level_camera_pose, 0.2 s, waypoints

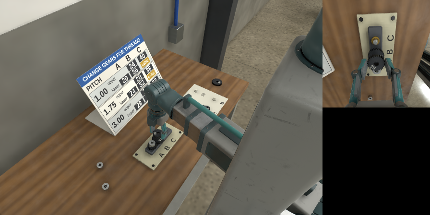R -9 747 556, 0 100 0, 82 0 -58, 44. Camera 833, 0 73 68, 100 -1 0
R498687389500600500582500442044

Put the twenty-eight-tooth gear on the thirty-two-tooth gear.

R498688389500600500582500442034
